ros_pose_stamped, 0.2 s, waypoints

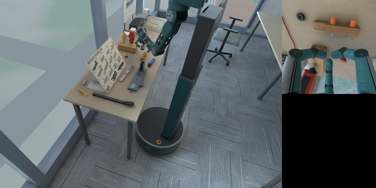R 466 -277 106, 25 -12 -96, 22 97 -6, 13, tips 0 -15 136, 12 7 136, -13 7 136. Base. Camera -261 1054 1024, 31 -62 -72, -86 -51 7
pose: {position: {x: 0.4662, y: -0.2766, z: 0.1059}, orientation: {x: 0.104, y: 0.985, z: -0.045, w: 0.132}}
gripper: {position: 0.0125}
thumb: {thumb_x: 0.0000, thumb_y: -0.0148, thumb_z: 0.1363}
index: {index_x: 0.0124, index_y: 0.0071, index_z: 0.1362}
middle: {middle_x: -0.0126, middle_y: 0.0073, middle_z: 0.1362}
base: {forward: 0.0000, left: 0.0000, turn_left: 0.000}

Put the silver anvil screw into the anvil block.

pose: {position: {x: 0.4543, y: -0.3091, z: 0.0864}, orientation: {x: -0.015, y: 0.998, z: -0.030, w: 0.062}}
gripper: {position: 0.0126}
thumb: {thumb_x: 0.0000, thumb_y: -0.0151, thumb_z: 0.1368}
index: {index_x: 0.0124, index_y: 0.0070, index_z: 0.1364}
middle: {middle_x: -0.0127, middle_y: 0.0076, middle_z: 0.1364}
